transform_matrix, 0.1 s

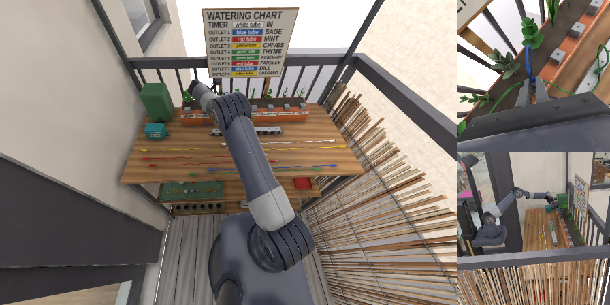R 759 164 152, 54 -45 -71, -64 -77 0, 11. Base. Camera 14 151 697, 58 -3 -81, -4 -100 0
matrix: 0.548 -0.641 0.537 0.759 -0.458 -0.767 -0.448 0.164 0.700 -0.001 -0.714 0.152; gripper: 0.011
base: 0.000 0.000 0.000

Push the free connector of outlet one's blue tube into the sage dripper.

matrix: 0.548 -0.641 0.538 0.759 -0.458 -0.768 -0.448 0.170 0.700 -0.001 -0.714 0.152; gripper: 0.000
base: 0.000 0.000 -0.001
